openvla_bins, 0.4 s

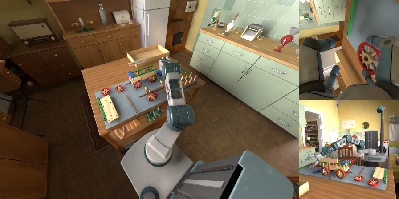R 227 -378 1071, 37 -31 88, -85 27 45, 109, tips 0 -58 158, 70 0 158, 0 70 158, -53 0 158. Base. Camera 1494, 0 -62 -79

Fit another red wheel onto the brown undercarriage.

142 157 58 125 95 206 149 128 128 128 128 128 128 128 128 128 128 128 128 128 128 128
